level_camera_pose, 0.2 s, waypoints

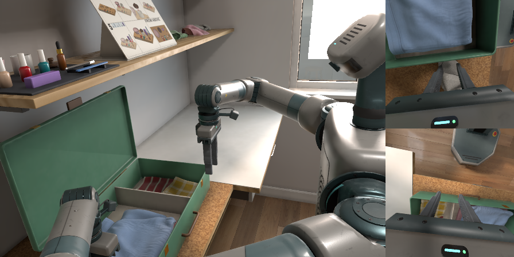R 32 526 927, 0 100 0, -33 0 -94, 56. L -279 651 557, 0 100 0, 95 0 -30, 43. Base. Camera 738, -2 38 93, 100 7 0
R508631482500600500467500406056 L430663389500600500595500470043 B500500500

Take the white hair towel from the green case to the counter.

L431664390500600500595500470043
